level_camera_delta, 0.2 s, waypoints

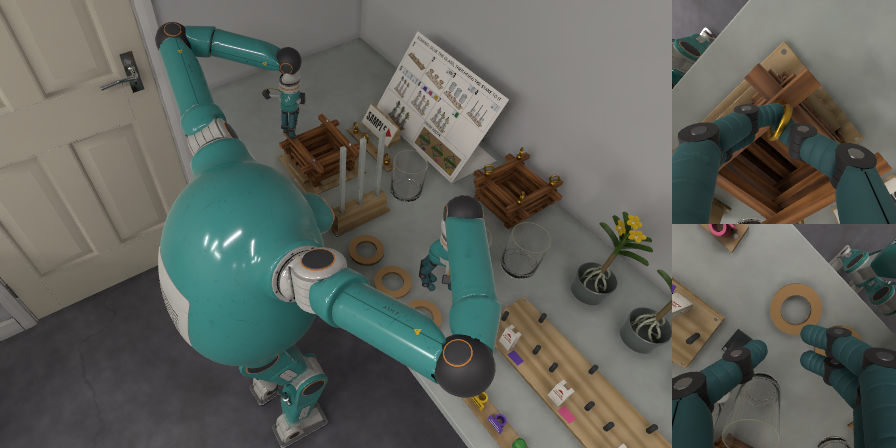R 245 972 619, 0 100 -1, -97 0 23, 25, tips 0 -22 146, 12 21 147, -12 20 146. L -122 1040 1218, 0 100 1, 22 -1 98, 1, tips 0 -1 142, 12 -7 143, -12 -31 146. Base. Camera 1178, 1 78 63, 100 -1 0

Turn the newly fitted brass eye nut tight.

R500500500501501499499t500501500i500500500m500500500 L499500496499557501499t500485491i500510496m500500500 B500500500
